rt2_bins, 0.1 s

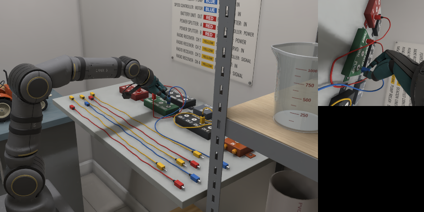R 583 29 60, 54 -46 -71, 65 76 0, 3, tips 14 28 104, 13 48 106, 6 38 54. Base. Camera -134 -864 511, 56 73 -39, 80 -61 0

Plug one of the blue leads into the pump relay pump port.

0 128 129 127 127 126 128 255 128 130 127 128 126 127 128 128 128 128 128 128
